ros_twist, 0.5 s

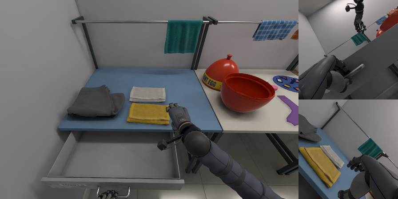R 520 -103 921, 53 0 -85, 82 24 51, 70, tips 15 4 124, 21 89 125, 4 90 125, -12 90 122, -28 91 109. L 271 150 689, 83 -20 -53, -51 13 -85, 0, tips 15 -43 122, 20 -56 125, 4 -51 123, -12 -52 122, -29 -54 110. Base. Head 0 42. Camera 136 1 1392, 74 0 -67, 0 -100 0

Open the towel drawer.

right_twist: {linear: {x: 0.000, y: 0.000, z: 0.000}, angular: {x: 0.00, y: 0.00, z: 0.00}}
right_gripper: {position: 0.070}
right_thumb: {thumb_x: 0.000, thumb_y: 0.000, thumb_z: 0.000}
right_index: {index_x: 0.000, index_y: 0.000, index_z: 0.000}
right_middle: {middle_x: 0.000, middle_y: 0.000, middle_z: 0.000}
right_ring: {ring_x: 0.000, ring_y: 0.000, ring_z: 0.000}
right_little: {little_x: 0.000, little_y: 0.000, little_z: 0.000}
left_twist: {linear: {x: -0.030, y: 0.000, z: 0.000}, angular: {x: 0.00, y: 0.00, z: 0.00}}
left_gripper: {position: 0.000}
left_thumb: {thumb_x: 0.000, thumb_y: 0.000, thumb_z: 0.000}
left_index: {index_x: 0.000, index_y: 0.000, index_z: 0.000}
left_middle: {middle_x: 0.000, middle_y: 0.000, middle_z: 0.000}
left_ring: {ring_x: 0.000, ring_y: 0.000, ring_z: 0.000}
left_little: {little_x: 0.000, little_y: 0.000, little_z: 0.000}
cmd_vel: {linear: {x: 0.000, y: 0.000}, angular: {z: 0.000}}
head: {pan: 0.00, tilt: 0.00}
